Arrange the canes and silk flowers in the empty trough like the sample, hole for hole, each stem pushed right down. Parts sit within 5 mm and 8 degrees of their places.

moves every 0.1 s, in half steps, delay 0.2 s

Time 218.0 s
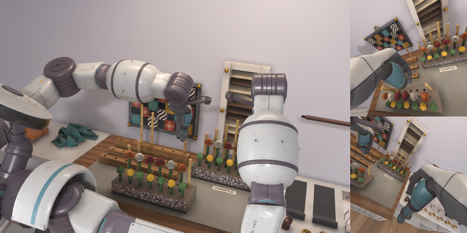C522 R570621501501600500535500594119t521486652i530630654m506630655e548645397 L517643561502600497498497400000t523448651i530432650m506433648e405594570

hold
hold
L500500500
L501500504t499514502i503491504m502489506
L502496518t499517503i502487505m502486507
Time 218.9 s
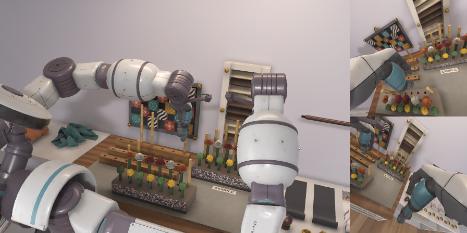C522 R570621501501600500535500594119t521486652i530630654m506630655e548645397 L517642567502600497497497400023t522463653i533420655m508420654e405595571

L512478613504506499500e492506510
L512478613504506501500e498508507
L512478613502506501500e503510503
L514478612504506499500e510510500
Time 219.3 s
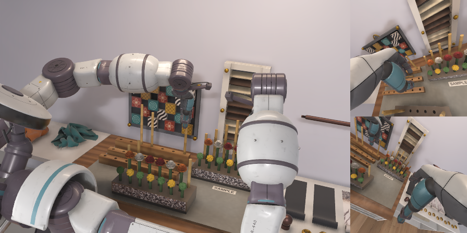C522 R570621501501600500535500594119t521486652i530630654m506630655e548645397 L520637589501600498494498400025t522465654i534419654m509419654e403596573

L514482612504504499500e514516497
L512484604504504499500e521514493
L511486592504504499500e522512490
L509494568
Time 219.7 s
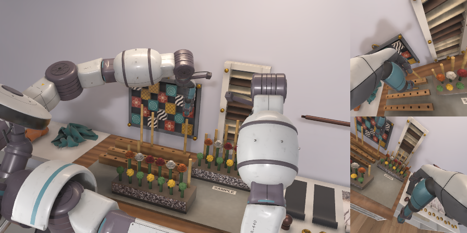C522 R570621501501600500535500594119t521486652i530630654m506630655e548645397 L522633612500600499491499400025t522465654i534419654m509419654e405598573

L507500544
L503502522
hold
hold
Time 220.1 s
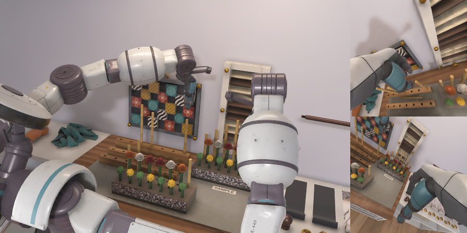C522 R570621501501600500535500594119t521486652i530630654m506630655e548645397 L523632625500600500489500401025t522465654i534419654m509419654e410601571

hold
hold
L500518500
L500536500
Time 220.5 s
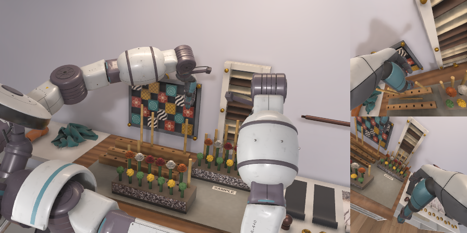C522 R570621501501600500535500594119t521486652i530630654m506630655e548645397 L523632625500600500489500401025t522465654i534419654m509419654e410601571

L500562502
L500576502e489530523
L500580502e487530522
L500566500e490524517
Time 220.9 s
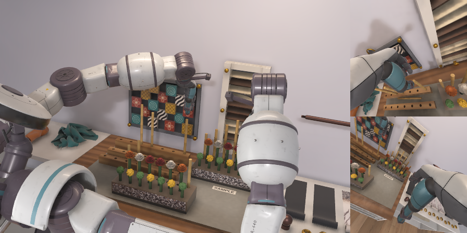C522 R570621501501600500535500594119t521486652i530630654m506630655e548645397 L523641625500600501489501401025t522465654i534419654m509419654e408604573

L500550498
L500532498
L500516500
hold
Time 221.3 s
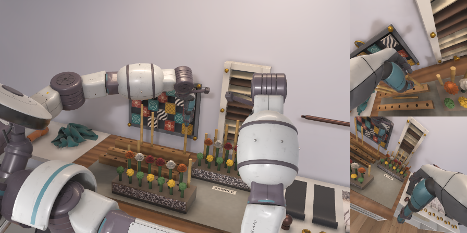C522 R570621501500600500535500594119t521486652i530630654m506630655e548645397 L523653625500600500489501401025t522465654i534419654m509419654e406610577

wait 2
Lt500494499i498504499m499504499
Lt500493499m499504498
Lt500493499i498504499m499504498
Lt500494499i499504499m499504498
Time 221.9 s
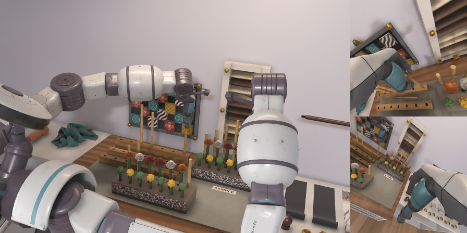C522 R570621501501600500535500594119t521486652i530630654m506630655e549645397 L523655625500600500489500401023t522464653i533420654m509420654e406611578

Lt501494499i499505499m499504498
Lt501494499i499505499m499504498
Lt501494499i499504499m499504498
Lt501494499i500504499m499504498
